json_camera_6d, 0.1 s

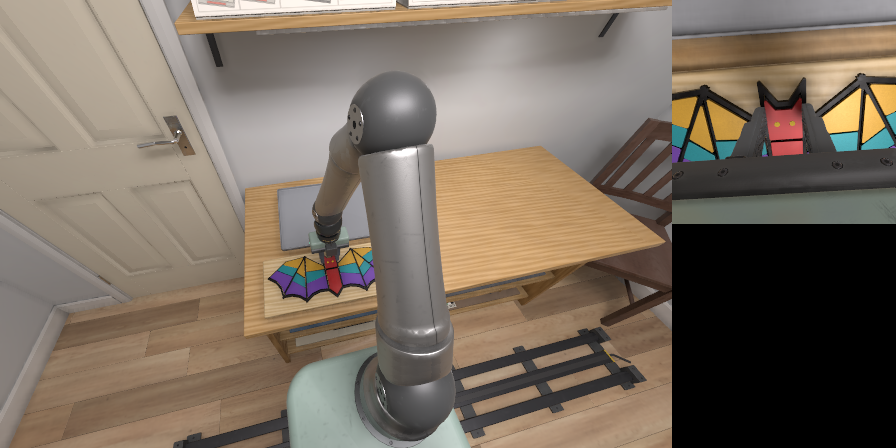R -21 108 808, 0 64 77, 98 -17 14, 36. Base. Head -14 50. Camera 726, 0 -64 -77
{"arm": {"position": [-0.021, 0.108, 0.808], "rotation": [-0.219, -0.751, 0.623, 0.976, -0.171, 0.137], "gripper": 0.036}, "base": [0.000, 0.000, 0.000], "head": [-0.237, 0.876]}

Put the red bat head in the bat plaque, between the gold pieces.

{"arm": {"position": [-0.021, 0.109, 0.810], "rotation": [-0.219, -0.751, 0.622, 0.976, -0.171, 0.137], "gripper": 0.000}, "base": [0.000, 0.000, 0.000], "head": [-0.238, 0.876]}
